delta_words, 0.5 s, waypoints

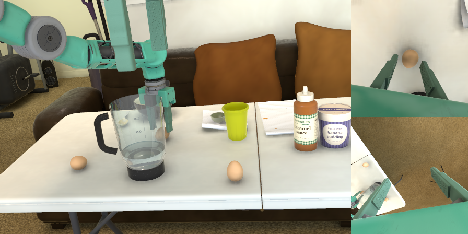R -54 103 550, 0 100 0, -32 0 -95, 104. L -103 493 1245, 0 100 0, 82 0 -58, 55. Base. Camera 530, -4 34 94, 99 11 0

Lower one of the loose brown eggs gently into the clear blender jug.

L down 20 tipaway 0 B500500500
